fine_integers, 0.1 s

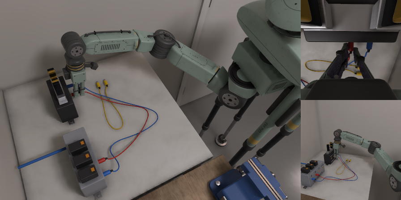R 828 -249 70, 12 2 -99, 13 -99 0, 14. Base. Camera 804 406 877, -25 -52 -81, -93 35 7
82761,-24863,6997,-31215,-2014,-1880,1353,0,0,0

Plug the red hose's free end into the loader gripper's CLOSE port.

83567,-24846,7047,-31243,-1975,-2032,0,9,-3,0
